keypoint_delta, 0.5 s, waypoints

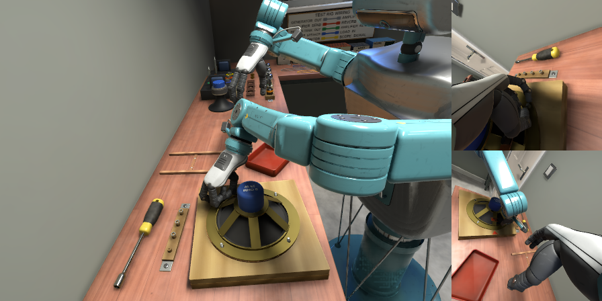R 49 247 674, 0 100 0, -77 0 -64, 81, tips 15 -1 124, 21 94 126, 4 95 126. L -51 434 455, 0 100 0, 69 0 72, 0, tips 9 -37 106, 27 -56 108, 7 -44 76. Base. Camera 1310, -5 53 85, 100 10 0

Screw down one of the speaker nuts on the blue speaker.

R500500500504500503497500497t500500500i500500500m500501500 L500500500504500504495500495t510504499i491495500m500500499
